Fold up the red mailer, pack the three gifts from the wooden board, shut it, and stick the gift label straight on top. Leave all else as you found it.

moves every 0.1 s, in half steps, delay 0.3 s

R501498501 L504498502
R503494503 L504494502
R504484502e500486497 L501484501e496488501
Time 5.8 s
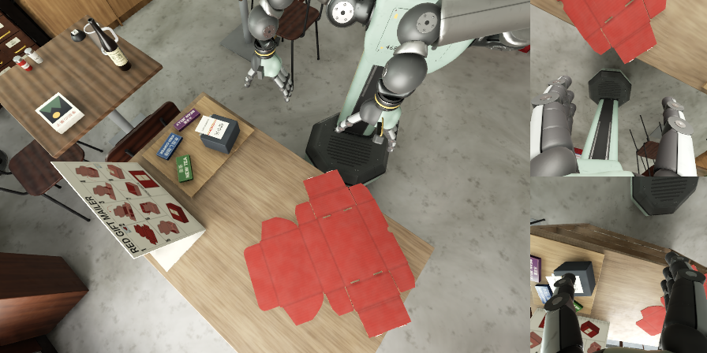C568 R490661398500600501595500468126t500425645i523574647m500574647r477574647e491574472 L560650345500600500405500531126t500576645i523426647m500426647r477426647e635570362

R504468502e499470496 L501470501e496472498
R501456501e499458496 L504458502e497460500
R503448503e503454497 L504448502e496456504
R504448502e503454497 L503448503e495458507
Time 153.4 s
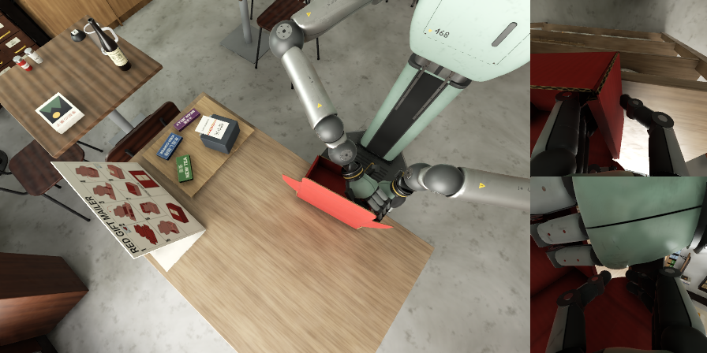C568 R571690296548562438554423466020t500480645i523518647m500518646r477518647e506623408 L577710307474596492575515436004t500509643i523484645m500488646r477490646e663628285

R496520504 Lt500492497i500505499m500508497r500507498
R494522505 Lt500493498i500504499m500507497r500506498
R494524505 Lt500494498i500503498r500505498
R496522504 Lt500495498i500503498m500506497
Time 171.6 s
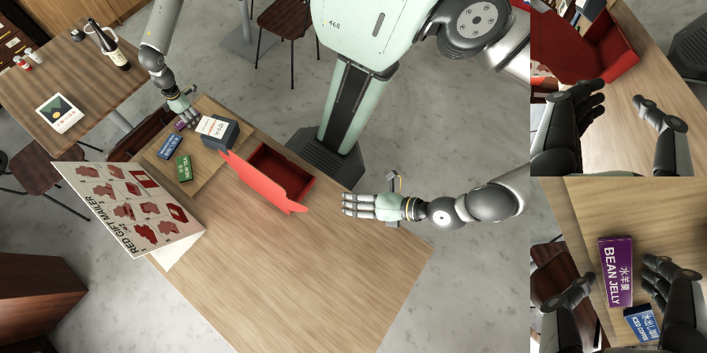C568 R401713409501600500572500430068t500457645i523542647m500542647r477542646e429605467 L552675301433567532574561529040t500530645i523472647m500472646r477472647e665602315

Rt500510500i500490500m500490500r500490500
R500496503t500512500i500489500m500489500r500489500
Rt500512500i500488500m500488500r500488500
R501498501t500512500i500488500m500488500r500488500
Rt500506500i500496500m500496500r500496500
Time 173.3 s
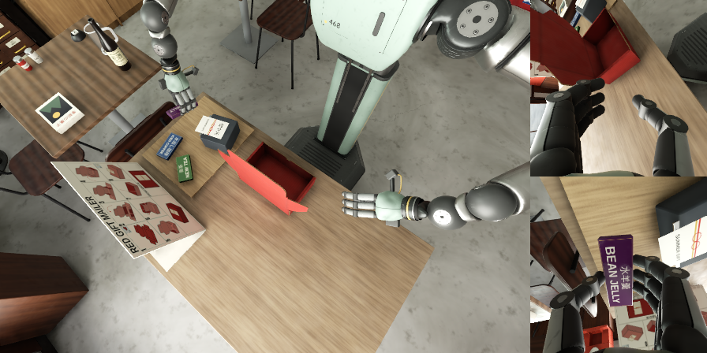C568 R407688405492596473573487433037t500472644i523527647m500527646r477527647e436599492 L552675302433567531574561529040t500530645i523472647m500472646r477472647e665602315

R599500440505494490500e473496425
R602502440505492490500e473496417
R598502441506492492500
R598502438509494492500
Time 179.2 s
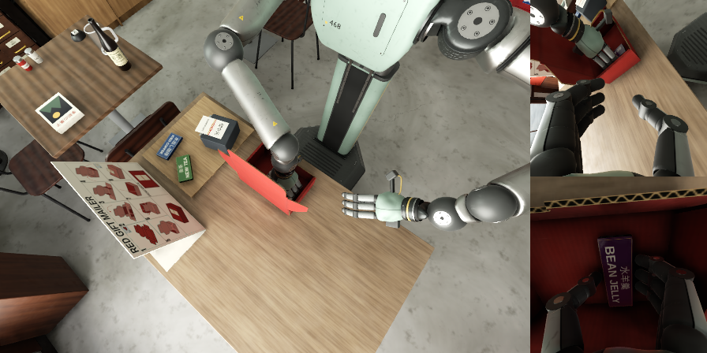C568 R502715329500600500579500438049t500466645i523532647m500532646r477533647e465608383 L552675301433567532574561529040t500530645i523472647m500472646r477472647e665602315

R501468504
R500444503
R498428504t500499500
R500426503e496444498
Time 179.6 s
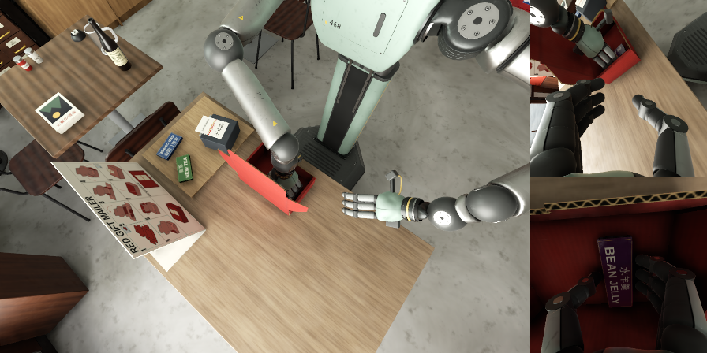C568 R502714329500600500579500438050t500466645i523533646m500533646r477533647e465608383 L552675301433567532574561529040t500530645i523472647m500472646r477472647e665602315

R501440504e503440497
R501464504e506466497
R500486503e506492497
R499496501e507498496
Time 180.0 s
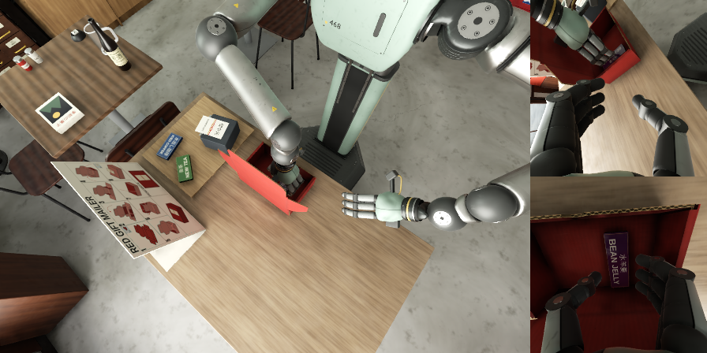C568 R502700329500600500579500438050t500465645i523533646m500533646r477533647e463598384 L552675301433567532574561529040t500530645i523472647m500472646r477472647e665602315

hold
R498498504t500499500i500502500m500502500r500501500
R485490516t500495500i500505500m500505500r500505500
R466478531497500500500t500492500i500508500m500508500r500508500
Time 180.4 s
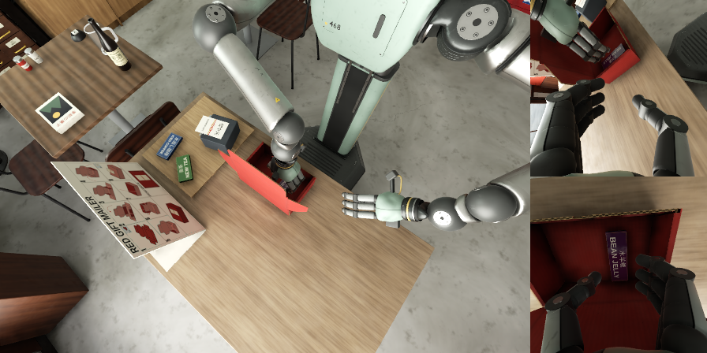C568 R502696329500600500579500438050t500465645i523533646m500533646r477533647e463593384 L553676301433567532574561529040t500530645i523472647m500472646r477472647e665602315

R445474550494500497500t500489500i500510500m500511500r500511500
R426478567492500497500t500489500i500510500m500510500r500510500
R418484577490500495500m500507500r500507500
R415488579487500495500e416488616
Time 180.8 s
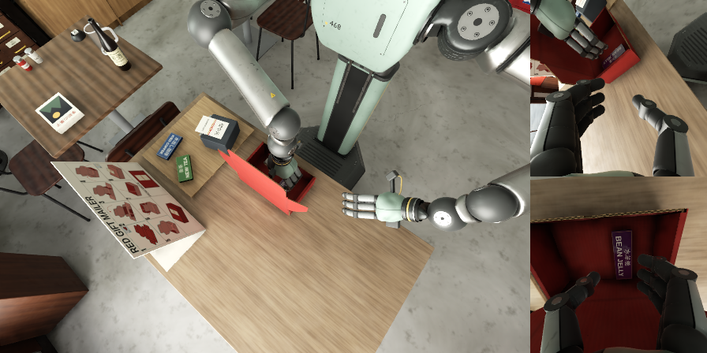C568 R499693331500600499579500438057t500462645i523537647m500537646r477537647e459592387 L553675301432567532574561529040t500530645i523472647m500472646r477472647e665602315

R417490578486500494500e426490627
R414492581486500494500
R414492578486498496500
R416494571486494496500
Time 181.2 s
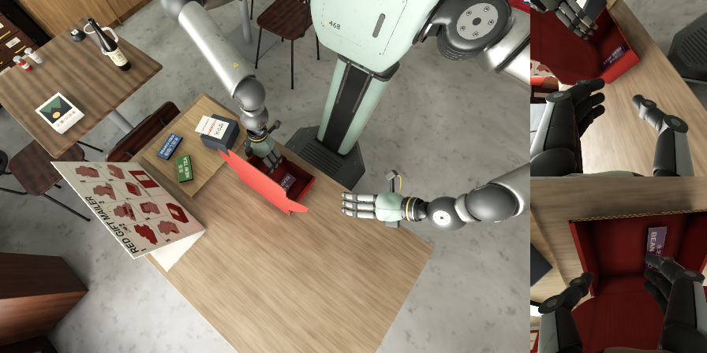C568 R481690347503600491579492439077t500452645i523546647m500546646r477546647e440589409 L552675301433567532574561529040t500530645i523472647m500472646r477472647e665602315

R417492548486486502500
R418492523485478511500e492496575
R421492496486468518500
R422492476488458522500
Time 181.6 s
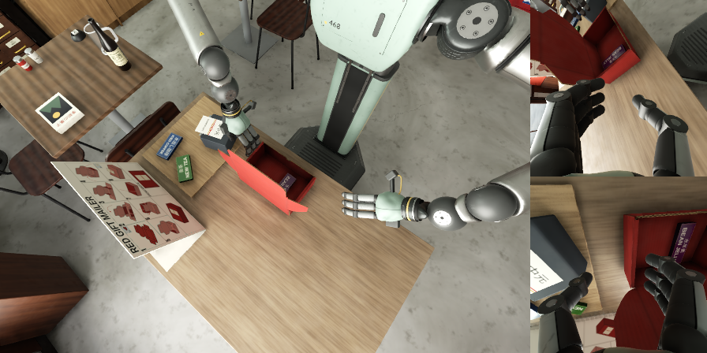C568 R463688363507598480579483442078t500451645i523547647m500547646r477547647e429590440 L552675301432567532574561529040t500530645i523472647m500472646r477472647e665602315

R420494465490454525500
R415496463494454527500
R413496460499452525500e503488465
R413496457500452524500e505486455
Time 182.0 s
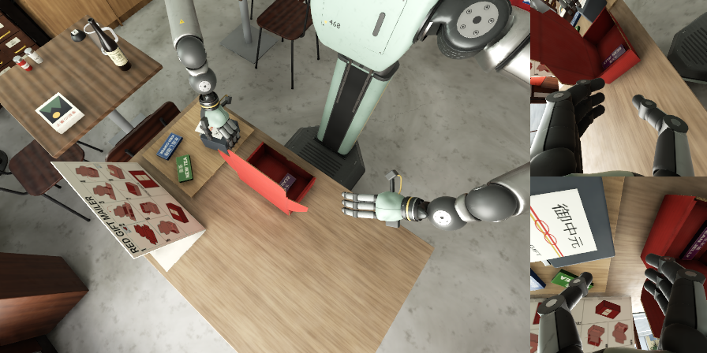C568 R444687363502596471593488464078t500451645i523547647m500547646r477547647e428589452 L552675301433567531574561529040t500530645i523472647m500472646r477472647e665602315

R410502460503456521500e507490448
R411508470509462516500
R420512481511474512500
R438516494511486506500
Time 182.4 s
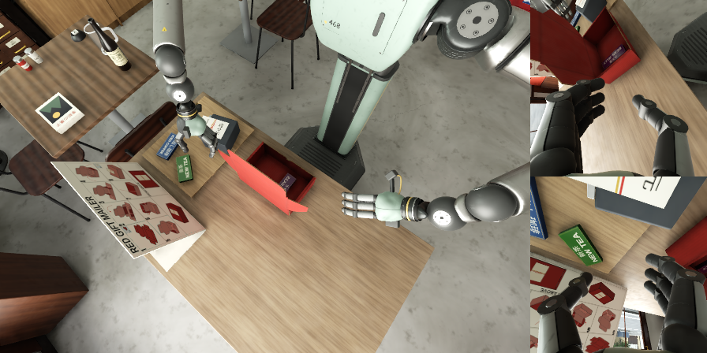C568 R425686354496595469600505500078t500451645i523547647m500547646r477547647e429587446 L552675301433567531574561529040t500530645i523472647m500472646r477472647e665602315

R463510501508494503500
hold
R500498503
R503498503500500500500
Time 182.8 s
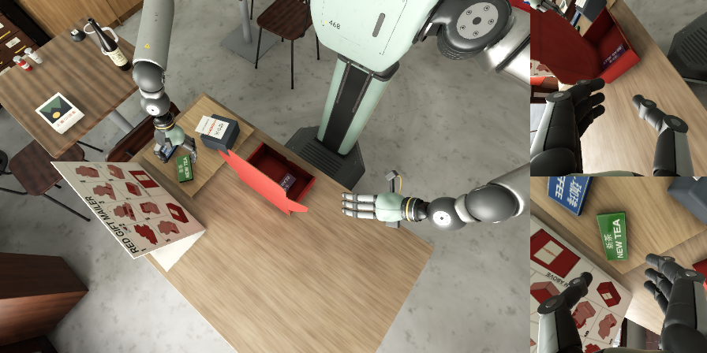C568 R407690350494597475597511522078t500451645i523547647m500547646r477547647e431587434 L552675301433567532574561529040t500530645i523472647m500472646r477472647e665602315

hold
R500500503
R496520504511500498500t500498500i500502500m500502500r500502500
R491546505523500495500
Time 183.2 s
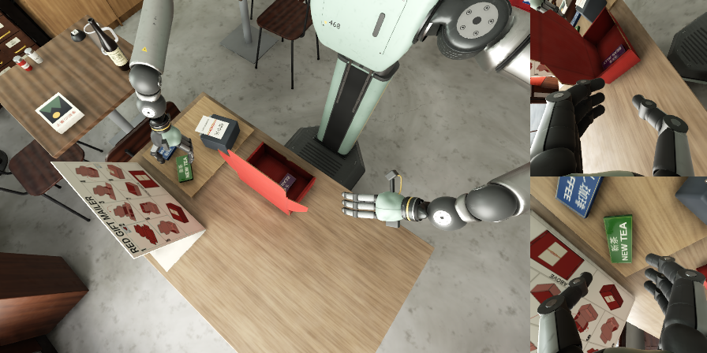C568 R406690350494597477597511523078t500451645i523547647m500547646r477547647e431587432 L552675301433567531574561529040t500530645i523472647m500472646r477472647e665602315

R493570504527500494500e531554407
R491582505527500494500
R496574504520498495500
R499552501510498499500e534558448
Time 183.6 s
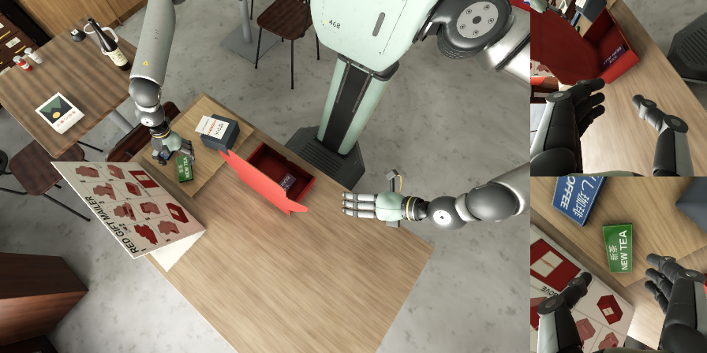C568 R405697350497599487597506524080t500450645i523548647m500548646r477548647e433590424 L552675301433567531574561529040t500530645i523472647m500472646r477472647e665602315

R500528506e515536478
Re505516490
hold
hold
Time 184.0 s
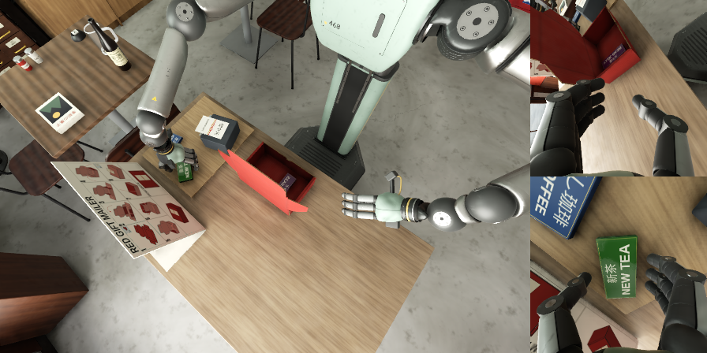C568 R404710351500600500597500525081t500450645i523548647m500548646r477548647e441603408 L552676301433567532574561529040t500530645i523472647m500472646r477472647e665602315

hold
R500502503
R501506504
R501508504
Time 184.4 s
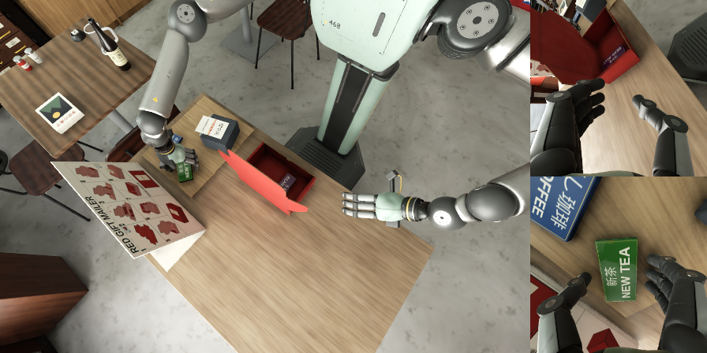C568 R404712351500600500597500525081t500450645i523548647m500548646r477548647e441605408 L552675301433567532574561529040t500530645i523472647m500472646r477472647e665602315

R500508503
R501508501
R503498503
hold
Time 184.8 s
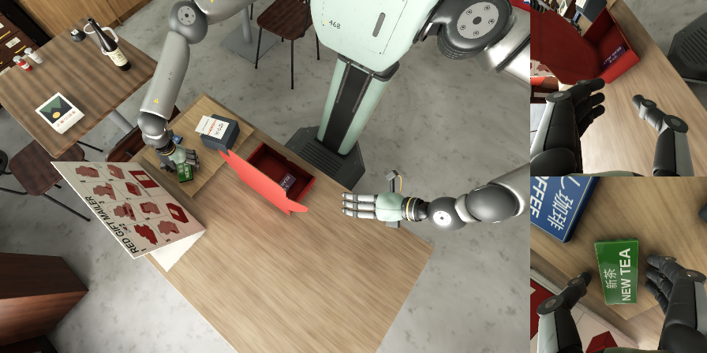C568 R404713351500600500597500525081t500450645i523549646m500548646r477548647e441606408 L552675301433567532574561529040t500530645i523472647m500472646r477472647e665602315

hold
hold
R500498503
hold
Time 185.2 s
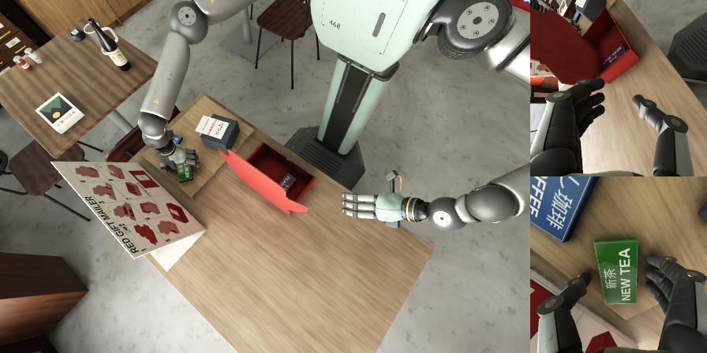C568 R404713351500600500597500525081t500450645i523549646m500548646r477549647e441606408 L552676301433567532574561529040t500530645i523472647m500472646r477472647e665602315

Rt500504500i500497500m500497500r500497500
R500498503500502500500t500508500i500493500m500493500r500494500
Rt500511500i500490500m500490500r500491500
R501498504t500510500i500489500m500489500r500489500
Rt500508500i500488500m500488500r500488500
Rt500508500i500488500m500488500r500488500
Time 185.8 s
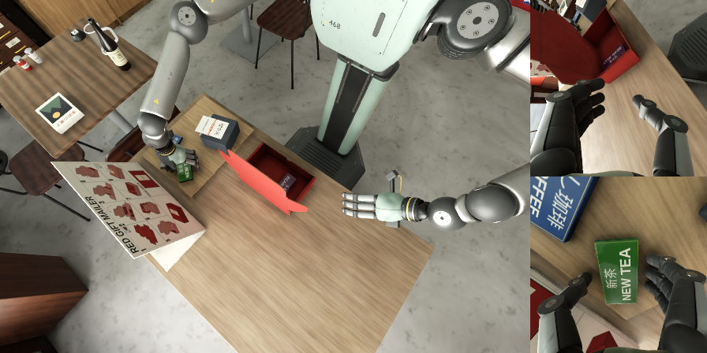C568 R404713351500600500597500525076t500452645i523546646m500546646r477546647e441606408 L552675301433567532574561529040t500530645i523472647m500472646r477472647e665602315

Rt500509500i500489500m500490500r500489500
Rt500504500i500495500m500501500r500495500
Rt500506499i500499499m500498499r500499499
R501488504497500500500t500514498i500495499m500495499r500496499
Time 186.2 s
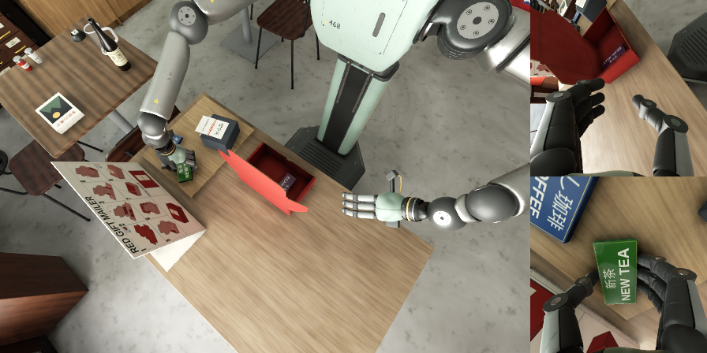C568 R404713351500600500597500524053t500462645i523533647m500533646r477533647e441606408 L552675301433567532574561529040t500530645i523472647m500472646r477472647e665602315

R501462504490500501500t500521495i500491498m500490498r500491498
R501432507481500503500i500490498m500490498r500490498
R508408512473500506500t500520495i500488498m500488498r500488498
R522404515467502505500
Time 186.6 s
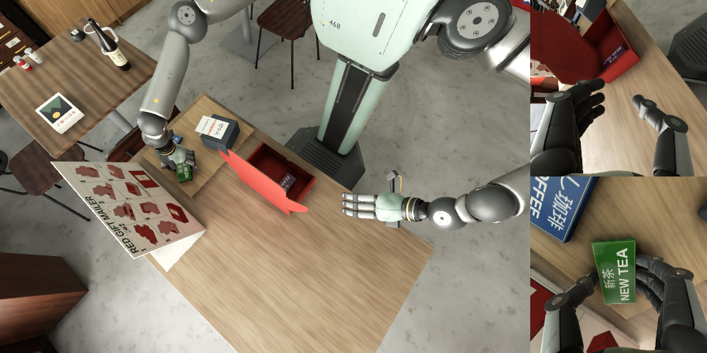C568 R404713351500600500597500525052t500462645i523532647m500532646r477532647e441605409 L552675301433567532574561529040t500530645i523472647m500472646r477472647e665602315

R543414518467506500500
R563436519472512493500
R577462519479524486500
R583484520488534478500e496504549
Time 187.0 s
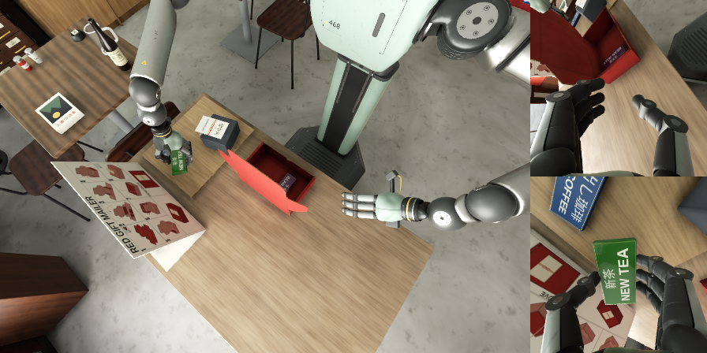C568 R405695353495598481597509523049t500465645i523531647m500531646r477531647e430594432 L552675301432567532574561529040t500530645i523472647m500472646r477472647e665602315

R587496518494542473500
R584498518499544472500
R584502524501546472500
R582502534506546473500
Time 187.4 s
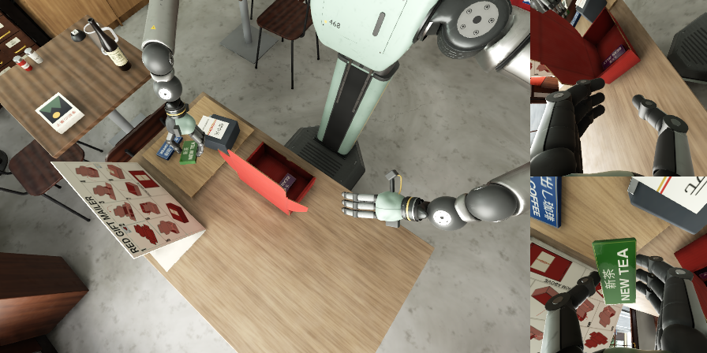C568 R421685356498594466600503504049t500465645i523531647m500531646r477531647e428593451 L552675301433567532574561529040t500530645i523472647m500472646r477472647e665602315

R583502544512546478500
R580504544518544481500e501498486 Le499502496
R579508528520536487500e501494456 Le497504497
R582508501522526491500e504492421
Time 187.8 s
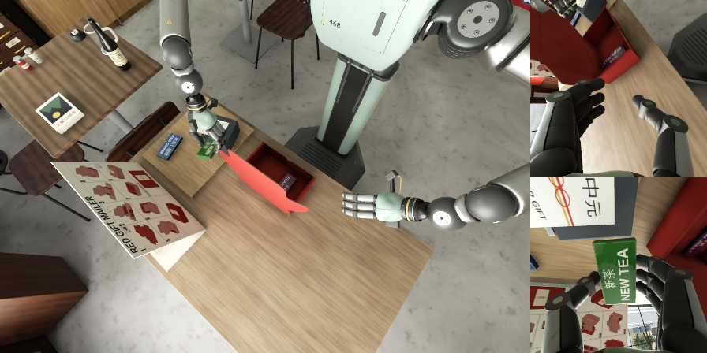C568 R440686361505594466594484469049t500465645i523531647m500531646r477531647e428596456 L552675301433567532574561529040t500530645i523472647m500472646r477472647e665602315

R585508466520514495500
R585510442517506501500
R588512428517502504500
R583518428517500504500
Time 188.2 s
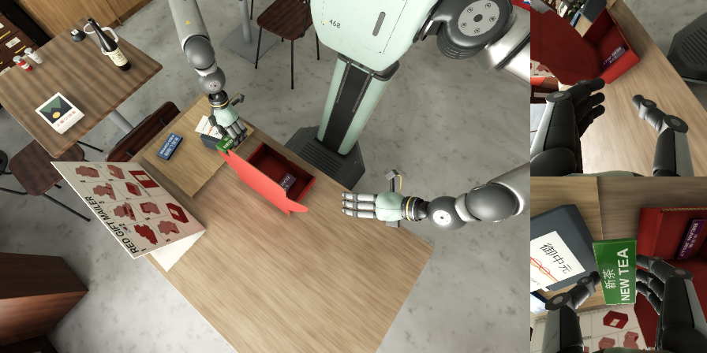C568 R458687366507597478579482442049t500465645i523531647m500531646r477531647e428595447 L552675302433567532574561529040t500530645i523472647m500472646r477472647e665602315

R577530427515498505500e566510362
R563550438514498506500e571520379
R542570454510500508500
R527582470505500506500
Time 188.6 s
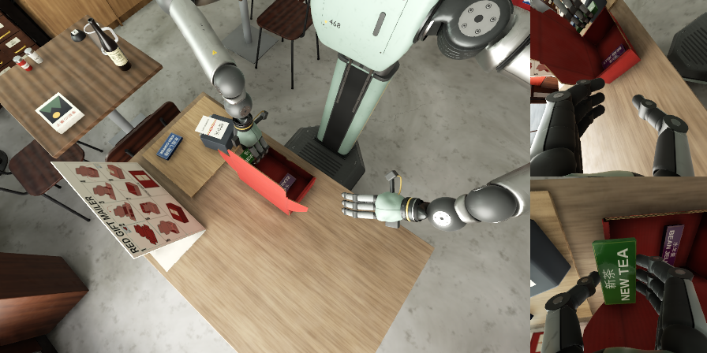C568 R476690351505600491578491438049t500465645i523531647m500531646r477531647e436596417 L552676301433567532574561529040t500530645i523472647m500472646r477472647e665601315

R512576486501500501500
R503562497
R500540503
R500522503
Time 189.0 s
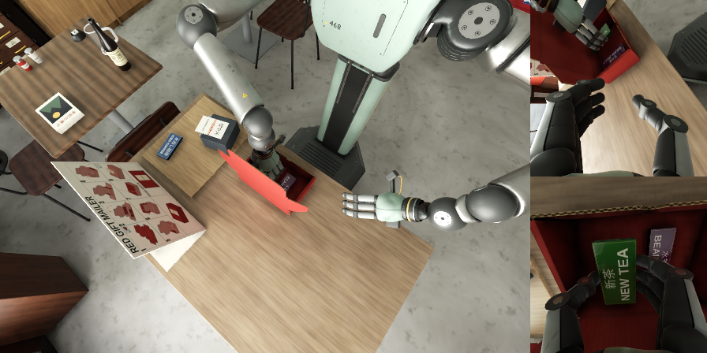C568 R487705340500600500579500438049t500465645i523531647m500531646r477531647e450603396 L553675301433567532574561529040t500530645i523472647m500472646r477472647e665602315

R500508503
hold
hold
R499500501
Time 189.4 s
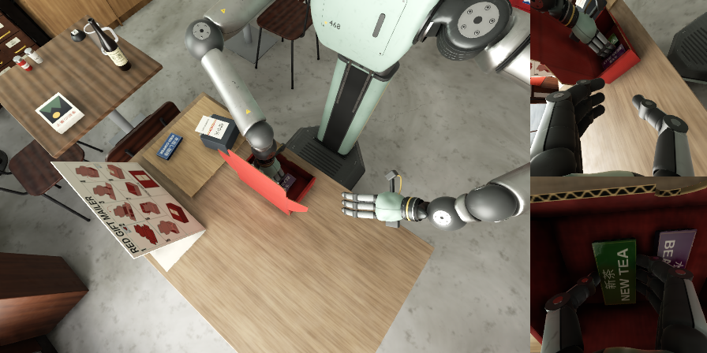C568 R488715339500600500579500438049t500465645i523531647m500531646r477531647e452610395 L552675301433567532574561529040t500530645i523472647m500472646r477472647e665602315

hold
hold
hold
R500498503500500500500
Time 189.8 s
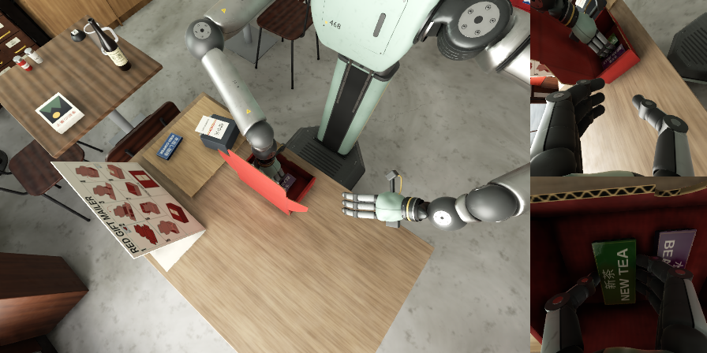C568 R487715339500600500579500438049t500464645i523531647m500531646r477531647e452610395 L553676301433567532574561529040t500530645i523472647m500472646r477472647e665602315

hold
hold
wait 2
Rt500511498i500494499m500494499r500494499
Rt500501500i500499500m500499500r500499500
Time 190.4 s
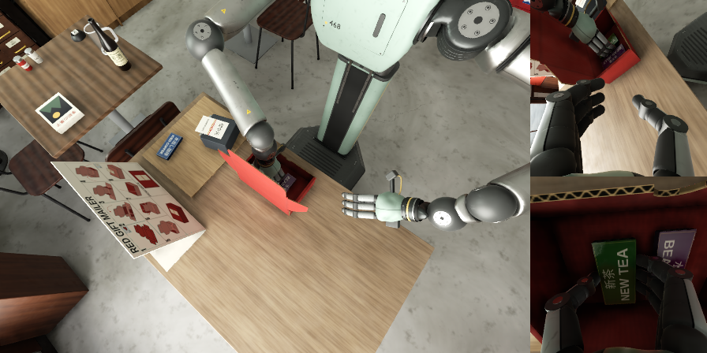C568 R488715339500600501579500438049t500464645i523531647m500531646r477531647e452609395 L552675301433567532574561529040t500530645i523472647m500472646r477472647e665602315

Rt500499500i500501500m500501500r500501500
hold
Rt500500499i500501500m500501500r500501500
Rt500499500i500501500m500501500r500501500
Rt500496500i500505500m500505500r500505500
Rt500493500i500508500m500508500r500508500
Rt500494500m500507500
Rt500498500m500504500r500504500
hold
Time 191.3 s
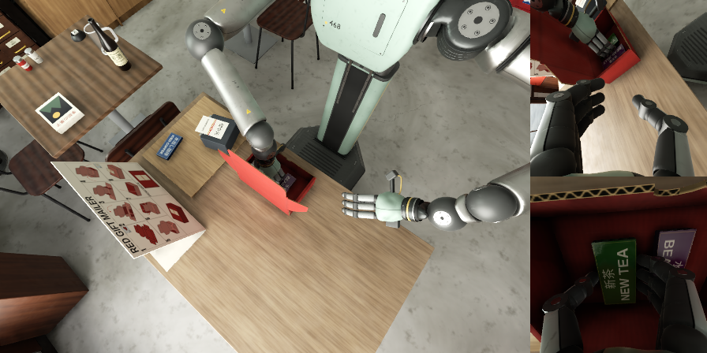C568 R487715339500600501579500438057t500460645i523535647m500535647r477535647e452609395 L552675301433567532574561529040t500530645i523472647m500472646r477472647e665602315

Ri500501500
Rt500501500
R500500503
R500492503
R500474503
R500452503
R501432504
